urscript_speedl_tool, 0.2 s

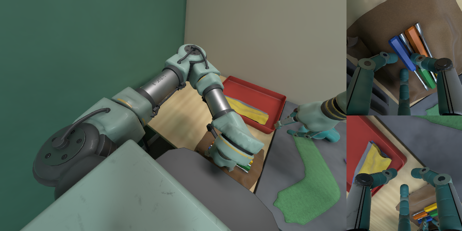R 439 376 255, 5 95 30, -49 29 -82, 31, tips 0 -24 147, 20 11 147, -20 12 147. L 184 462 171, 19 96 23, 59 -29 75, 28, tips 0 22 146, 19 -11 147, -19 -11 146. Base. Camera 481, 0 77 64, 100 0 0

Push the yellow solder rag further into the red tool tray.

speedl(in_tool([0.000, 0.000, 0.000, 0.00, 0.00, 0.00]), a=5) # right
rq_move(199) # right
set_thumb([0.000, 0.000, 0.000]) # right
set_index([0.000, 0.000, 0.000]) # right
set_middle([0.000, 0.000, 0.000]) # right
speedl(in_tool([0.000, 0.000, 0.000, 0.00, 0.00, 0.00]), a=5) # left
rq_move(206) # left
set_thumb([0.000, 0.000, 0.000]) # left
set_index([-0.007, 0.000, -0.001]) # left
set_middle([0.000, 0.000, 0.000]) # left
set_base([0.000, 0.000, 0.00])
